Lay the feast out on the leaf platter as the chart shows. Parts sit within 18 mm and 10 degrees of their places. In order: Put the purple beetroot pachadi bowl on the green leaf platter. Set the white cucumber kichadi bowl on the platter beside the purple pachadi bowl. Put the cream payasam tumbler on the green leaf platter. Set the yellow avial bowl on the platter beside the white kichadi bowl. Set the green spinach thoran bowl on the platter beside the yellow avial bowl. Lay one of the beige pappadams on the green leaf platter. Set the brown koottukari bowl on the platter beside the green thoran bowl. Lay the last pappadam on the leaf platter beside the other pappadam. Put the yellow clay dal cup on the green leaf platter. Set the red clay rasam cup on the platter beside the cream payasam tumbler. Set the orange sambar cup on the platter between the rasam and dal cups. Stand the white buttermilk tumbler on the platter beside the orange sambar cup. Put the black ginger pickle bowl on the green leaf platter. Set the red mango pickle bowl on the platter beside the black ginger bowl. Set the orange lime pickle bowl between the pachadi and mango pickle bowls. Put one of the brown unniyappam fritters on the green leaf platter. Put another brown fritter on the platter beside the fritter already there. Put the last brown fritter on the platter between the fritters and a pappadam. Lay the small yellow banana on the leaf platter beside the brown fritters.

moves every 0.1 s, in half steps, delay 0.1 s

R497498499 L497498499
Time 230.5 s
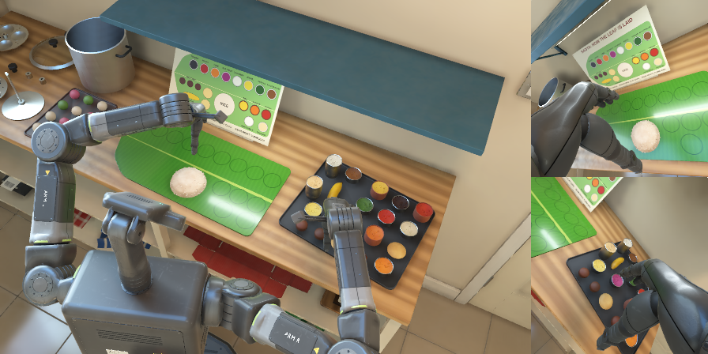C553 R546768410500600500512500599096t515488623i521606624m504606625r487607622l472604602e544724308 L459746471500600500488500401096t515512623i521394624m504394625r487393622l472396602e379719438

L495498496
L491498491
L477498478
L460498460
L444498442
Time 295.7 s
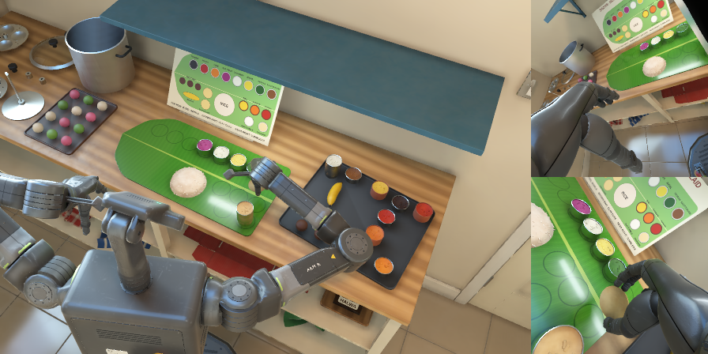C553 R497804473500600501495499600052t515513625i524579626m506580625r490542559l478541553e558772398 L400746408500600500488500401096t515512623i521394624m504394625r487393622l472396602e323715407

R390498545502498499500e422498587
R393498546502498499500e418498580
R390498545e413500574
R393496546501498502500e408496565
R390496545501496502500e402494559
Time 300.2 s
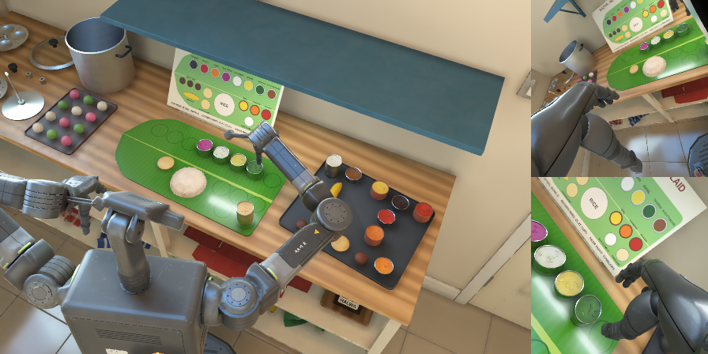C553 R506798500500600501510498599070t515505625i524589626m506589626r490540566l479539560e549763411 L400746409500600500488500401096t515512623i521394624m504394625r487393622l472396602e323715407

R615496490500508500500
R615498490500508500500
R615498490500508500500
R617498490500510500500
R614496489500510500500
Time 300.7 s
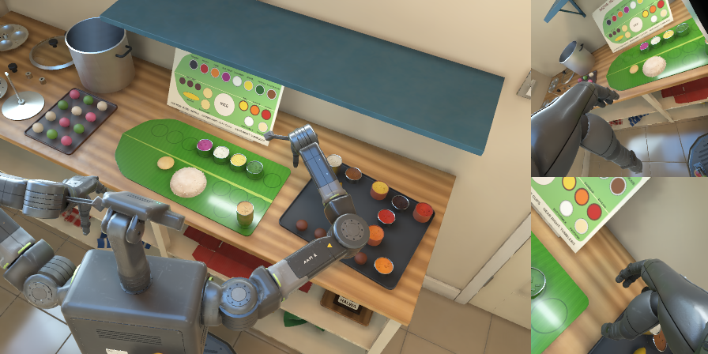C553 R536798497500600501517499598070t515505625i524589626m506589626r490540566l479539560e557764399 L400746408500600500488500401096t515512623i521394624m504394625r487393622l472396602e323715407

R614496489502508499500e517494473
R612498490502508499500
R611500491502508499500
R608504490500508500500
R593506491499508498500
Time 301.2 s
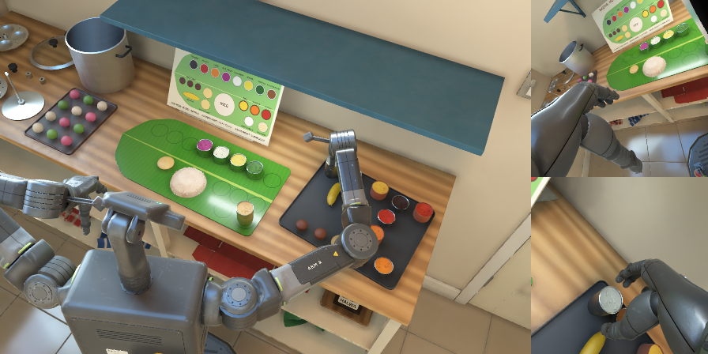C553 R565798495500600501525499597070t515505625i524589626m506589626r490540566l479539560e561763393 L400746408500600500488500401096t515512623i521394624m504394625r487393622l472396602e323715407

R570506492
R543506495
R521504498502502499500
hold
R499498498
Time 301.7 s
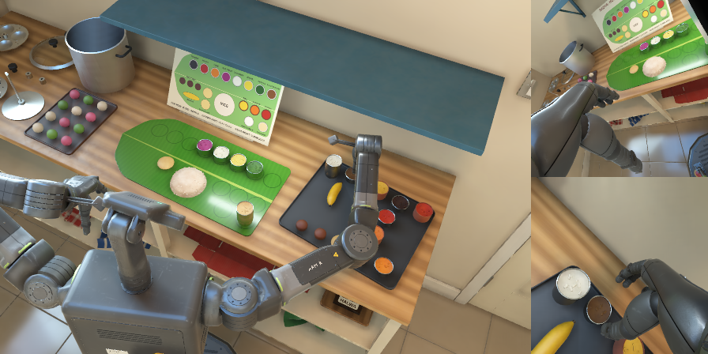C553 R582801493500600501529499596070t515505625i524589626m506589626r490540566l479539560e561764394 L400746408500600500488500401096t515512623i521394624m504394625r487393622l472396602e323715407

hold
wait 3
R498496496
R497494495
hold
hold
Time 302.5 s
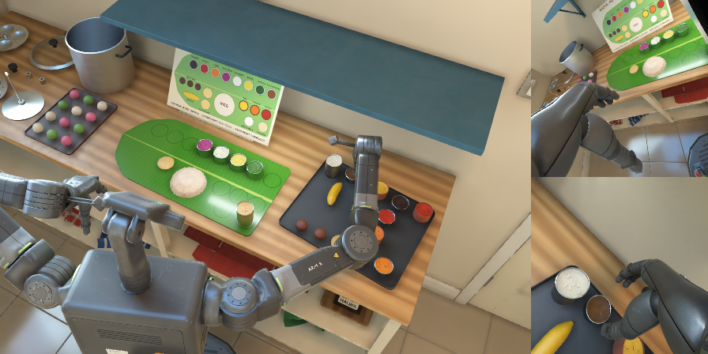C553 R582801493501600501529498596070t515505625i524589626m506589626r490540566l479539560e561765393 L400746409500600500488500401096t515512623i521394624m504394625r487393622l472396602e323715407

hold
R499504498t500498500i500502500
R497512499t500503500i499500500m500498500l500500499
R498524496t500500499i500500499m500499500l500501500
R496534497t500501500i500501500l500501500
R498542496t500506500i500497500m500496499r500500499l500500499
